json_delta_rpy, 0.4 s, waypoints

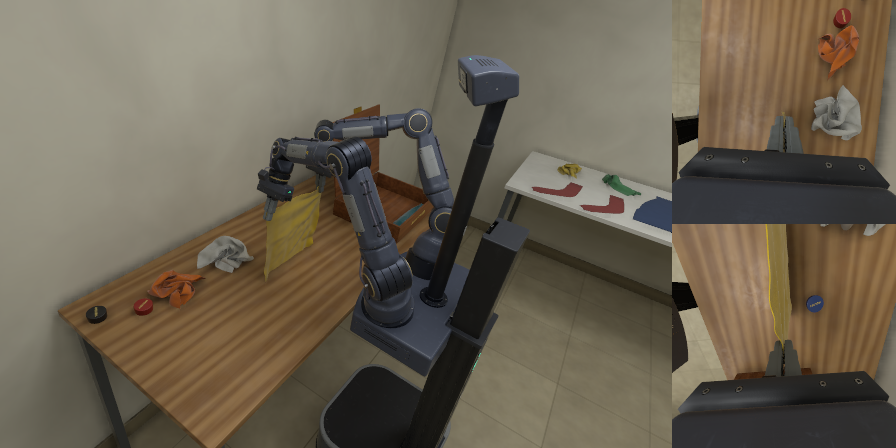R 515 -77 276, 0 -1 -100, 100 1 0, 2. L 513 199 279, 0 34 -94, 100 1 0, 2. Base. Camera -261 1013 1006, 44 -71 -55, -80 -59 11

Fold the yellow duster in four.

{"right": {"position": {"x": -30.1, "y": -0.6, "z": -14.6}, "rotation": {"roll": 0.4, "pitch": 0.0, "yaw": 0.0}, "grip": 0.00}, "left": {"position": {"x": -30.3, "y": 0.5, "z": -14.8}, "rotation": {"roll": -0.2, "pitch": 0.1, "yaw": -0.4}, "grip": 0.00}, "base": {"forward": 0.2, "left": -0.6, "turn_left": 0.0}}
